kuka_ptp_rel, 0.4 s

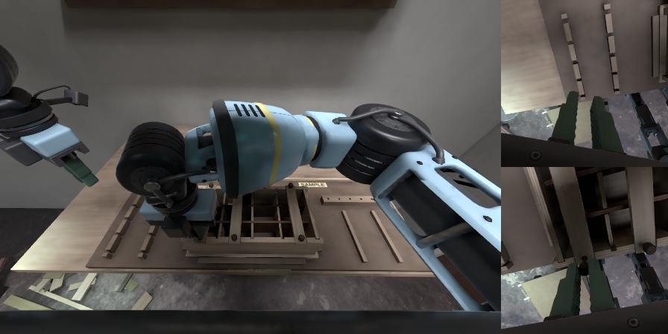R joints 115 -6 -86 99 -86 93 -74, 322 116 1022, 0 0 -100, -1 -100 0, 11. L joints 124 69 -81 118 104 -106 26, 399 344 1108, 0 0 -100, -42 -91 0, 16. Torso joints 452. Base. Head 0 45. Camera 168 0 1369, 71 0 -71, 0 -100 0

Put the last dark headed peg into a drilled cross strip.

R: PTP_REL {A1 -0.73, A2 -0.01, A3 -0.84, A4 0.12, A5 -0.84, A6 -0.63, A7 0.04}
R: GRIP(0.3)
